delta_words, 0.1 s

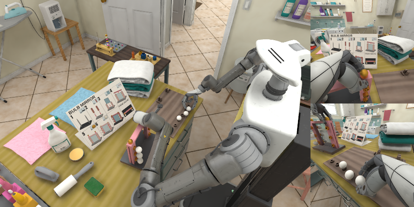R 237 1073 983, -14 82 -55, -97 0 25, 32, tips 15 26 134, 25 75 135, 7 75 135, -11 43 71. L -64 909 751, 21 84 50, 92 0 -38, 24, tips 15 -30 134, 25 -70 135, 8 -70 135, -11 -44 66. Base. Camera 1120, 0 72 69, 100 1 0

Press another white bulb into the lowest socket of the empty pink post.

R left 1 tipaway 0 close 7t501502500i500496500m500495500r500500500 L right 0 close 14t505458480i497522492m498522490r500499497 B500500500
